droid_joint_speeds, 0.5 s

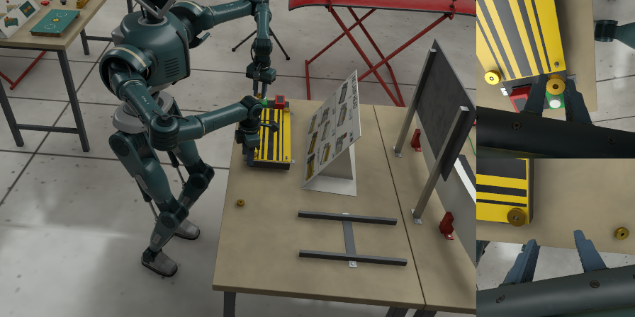R joints 85 39 -91 99 -94 86 23, 467 -157 99, 0 1 -100, 61 -79 -1, 50. L joints 99 53 -104 123 -89 81 152, 375 196 126, 0 0 -100, -99 11 0, 24. Torso joints 426. Base. Camera 858 -1243 1092, -28 70 -66, 92 39 3

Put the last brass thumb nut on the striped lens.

[-0.04, 0.38, 0.00, -0.28, 0.01, -0.08, -1.90, 0.54, -0.03, -0.02, -0.01, 0.01, -0.05, -0.04, 0.05, 1.00, 0.000, 0.000, 0.000, 0.000]
